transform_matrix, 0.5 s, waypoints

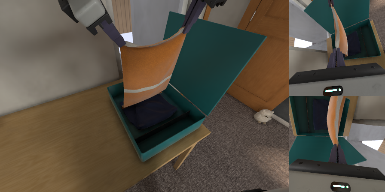R 610 -270 1210, 44 4 -90, 86 27 43, 3. L 530 -17 1210, 51 -39 -77, -86 -28 -43, 4. Base. Head -11 45. Camera 150 -16 1341, 70 -14 -70, -20 -98 0
right matrix: -0.261 0.861 0.436 0.610 0.961 0.273 0.037 -0.270 -0.087 0.429 -0.899 1.210; gripper: 0.003
left matrix: 0.048 -0.860 0.508 0.530 -0.879 -0.279 -0.388 -0.017 0.475 -0.428 -0.769 1.210; gripper: 0.004
base: 0.000 0.000 0.000
head: -0.201 0.779

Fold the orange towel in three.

right matrix: -0.262 0.867 0.423 0.588 0.960 0.277 0.028 -0.278 -0.093 0.413 -0.906 1.218; gripper: 0.005
left matrix: 0.066 -0.865 0.497 0.508 -0.883 -0.282 -0.374 -0.025 0.464 -0.415 -0.783 1.218
head: -0.203 0.780
